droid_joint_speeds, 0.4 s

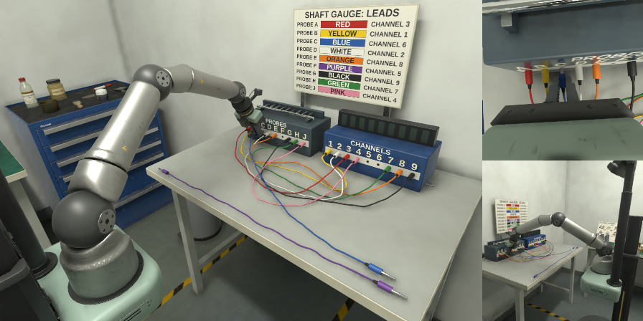R joints -29 55 -25 64 19 37 7, 784 190 63, 49 0 -87, 0 -100 0, 12. Torso joints 410. Base. Camera -67 -597 557, 60 64 -47, 70 -71 -7

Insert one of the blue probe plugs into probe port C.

[0.05, 0.09, 0.01, -0.19, 0.00, 0.09, 0.01, 1.00, 0.000, -0.001, 0.000, 0.001]
